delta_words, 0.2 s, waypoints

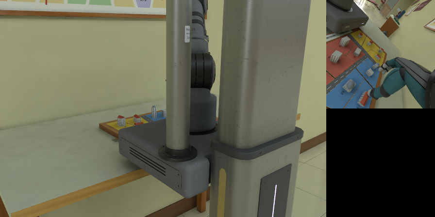R 66 239 1202, 0 100 1, -89 1 -46, 55, tips 13 6 105, 18 73 105, 3 73 105. Base. Camera 378, 0 27 96, 100 0 0

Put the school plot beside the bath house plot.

R right 1 up 14 near 21 tipaway 0 close 1t500500500i500500500m500500500 B500500500
